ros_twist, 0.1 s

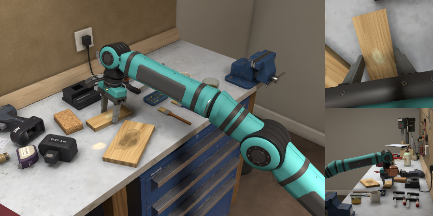R 1070 239 20, 2 21 -98, 100 -9 0, 59. Camera 256 836 726, 56 -61 -56, -73 -68 1

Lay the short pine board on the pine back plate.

twist: {linear: {x: -0.047, y: 0.010, z: 0.080}, angular: {x: -0.01, y: 0.02, z: 0.18}}
gripper: {position: 0.046}
